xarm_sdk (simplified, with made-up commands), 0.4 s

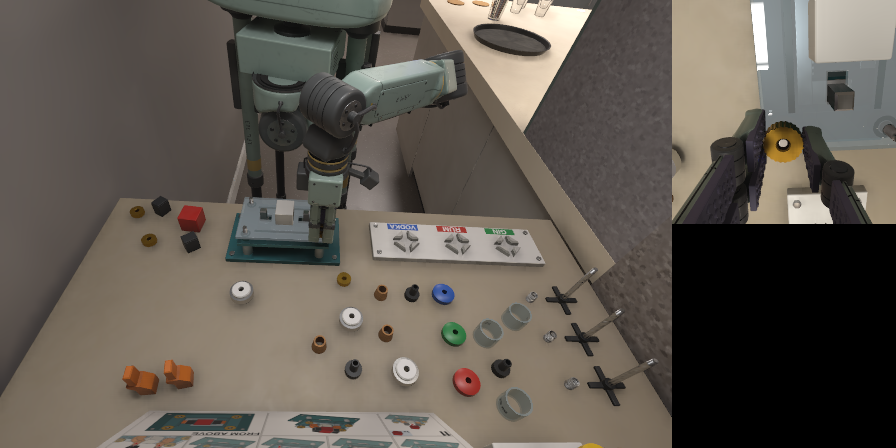R 499 154 96, 0 0 -100, -99 -15 0, 26. Base. Camera 929 219 571, -68 -6 -73, -19 98 9
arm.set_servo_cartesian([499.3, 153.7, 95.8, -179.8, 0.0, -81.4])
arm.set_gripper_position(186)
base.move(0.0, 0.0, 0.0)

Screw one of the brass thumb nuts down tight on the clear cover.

arm.set_servo_cartesian([499.3, 153.7, 95.8, -179.9, 0.1, -118.7])
arm.set_gripper_position(145)
base.move(-0.1, 0.0, 0.0)
